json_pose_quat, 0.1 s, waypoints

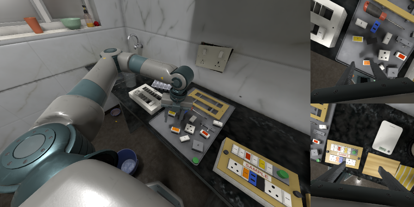R 440 -383 1090, 0 0 -100, 0 -100 0, 128. L 446 146 926, 0 1 -100, 37 -93 -1, 57. Base. Camera 123 43 1383, 59 39 -71, 55 -84 0
{"right": {"position": [0.440, -0.383, 1.090], "rotation": [0.001, 1.000, 0.000, -0.001], "gripper": 0.128}, "left": {"position": [0.446, 0.146, 0.926], "rotation": [0.003, -0.982, -0.188, 0.000], "gripper": 0.057}, "base": [0.000, 0.000, 0.000]}

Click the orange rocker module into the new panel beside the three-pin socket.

{"right": {"position": [0.440, -0.384, 1.089], "rotation": [0.000, 1.000, 0.000, -0.001]}, "left": {"position": [0.433, 0.115, 0.900], "rotation": [0.000, -0.995, -0.102, -0.001]}, "base": [0.000, 0.000, -0.001]}
